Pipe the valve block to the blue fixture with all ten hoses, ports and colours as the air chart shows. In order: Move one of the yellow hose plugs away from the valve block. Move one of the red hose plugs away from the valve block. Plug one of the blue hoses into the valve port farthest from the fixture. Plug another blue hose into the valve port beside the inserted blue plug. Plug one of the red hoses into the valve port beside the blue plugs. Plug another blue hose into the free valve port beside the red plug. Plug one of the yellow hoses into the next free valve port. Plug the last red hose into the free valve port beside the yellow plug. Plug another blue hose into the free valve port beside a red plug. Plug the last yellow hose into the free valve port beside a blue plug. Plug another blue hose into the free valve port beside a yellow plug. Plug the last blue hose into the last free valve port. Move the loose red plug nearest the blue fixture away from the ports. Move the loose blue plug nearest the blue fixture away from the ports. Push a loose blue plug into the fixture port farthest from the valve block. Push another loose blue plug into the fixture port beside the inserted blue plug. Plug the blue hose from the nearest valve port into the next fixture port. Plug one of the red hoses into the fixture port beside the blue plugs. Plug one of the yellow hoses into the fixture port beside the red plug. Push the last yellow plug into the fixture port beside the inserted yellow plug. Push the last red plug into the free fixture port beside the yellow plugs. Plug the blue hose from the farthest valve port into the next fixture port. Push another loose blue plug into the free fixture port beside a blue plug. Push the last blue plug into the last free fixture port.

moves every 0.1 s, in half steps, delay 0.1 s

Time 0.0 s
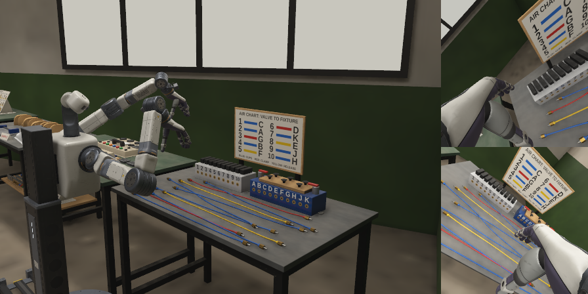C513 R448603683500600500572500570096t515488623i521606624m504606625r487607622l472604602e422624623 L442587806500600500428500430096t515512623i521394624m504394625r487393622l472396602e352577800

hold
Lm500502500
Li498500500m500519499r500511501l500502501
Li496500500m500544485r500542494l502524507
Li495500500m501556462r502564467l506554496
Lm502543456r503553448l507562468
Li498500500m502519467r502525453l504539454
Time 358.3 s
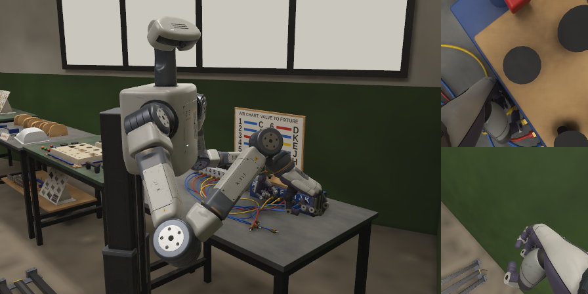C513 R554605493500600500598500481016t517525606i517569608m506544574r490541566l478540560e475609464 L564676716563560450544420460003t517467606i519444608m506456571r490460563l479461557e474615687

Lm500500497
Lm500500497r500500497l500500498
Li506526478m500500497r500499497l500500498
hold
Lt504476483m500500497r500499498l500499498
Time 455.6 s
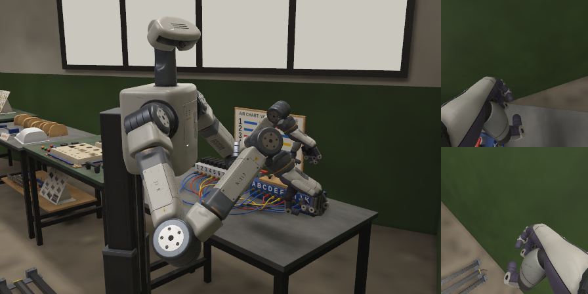C513 R554605493500600500598500481016t517525606i517569608m506544574r490541566l478540560e475609464 L579605618500600500402500520017t517475606i517431608m506456574r490460566l479461560e516610673

hold
hold
hold
hold
hold
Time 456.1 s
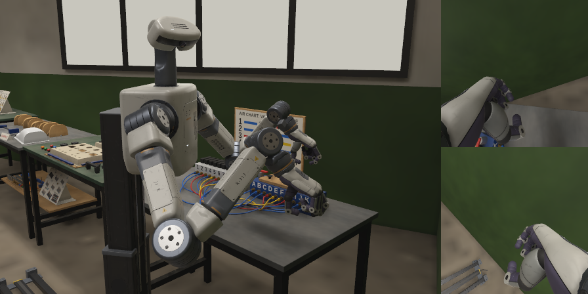C513 R554605493500600500598500481016t517525606i517569608m506544574r490541566l478540560e475609464 L579605618500600500402500519017t517475606i517431608m506456574r490460566l479461560e516610673

done
